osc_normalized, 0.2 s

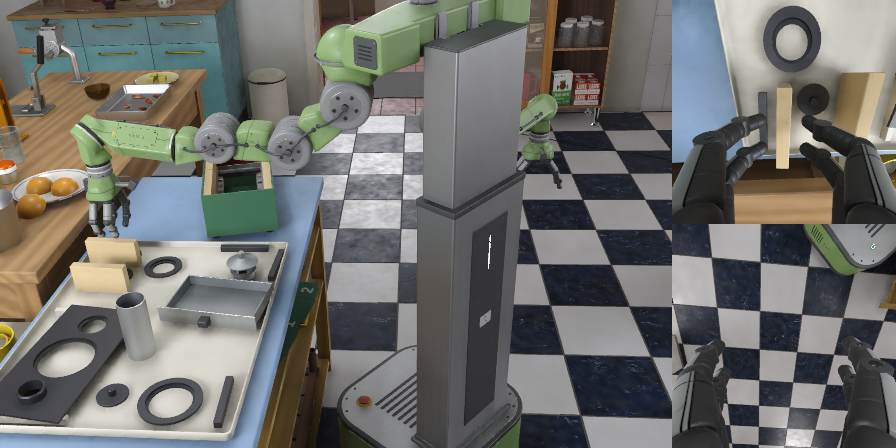R 64 -596 725, 0 0 -100, 69 72 0, 126, tips 18 -74 147, 18 74 147, -18 74 147, -18 -74 147. L 552 586 898, 0 0 -100, -58 81 0, 38, tips 18 27 147, 18 -27 146, -18 -27 147, -18 27 146. Base. Camera -993 1240 1756, 64 -59 -49, -70 -72 -5

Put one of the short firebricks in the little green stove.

[0.000, 0.000, 0.000, 0.000, 0.000, 0.000, -1.00, 0.000, 0.000, 0.000, 0.000, 0.000, 0.000, 0.000, 0.000, 0.000, 0.000, 0.000, 0.000, 0.008, -0.003, -0.070, 0.006, 0.003, 0.000, 0.40, 0.000, 0.000, 0.000, 0.000, 0.000, 0.000, 0.000, 0.000, 0.000, 0.000, 0.000, 0.000, 0.000, 0.000, 0.000]
